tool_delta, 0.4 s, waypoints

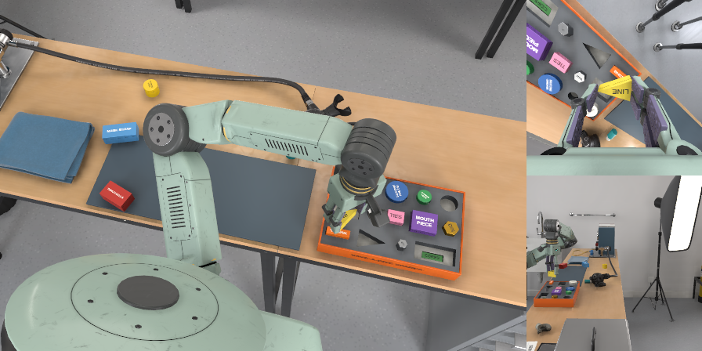R 144 881 377, 0 100 0, -89 0 -46, 53. Camera 1000, -2 89 46, 100 2 0

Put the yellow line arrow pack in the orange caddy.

R534474500501500553490
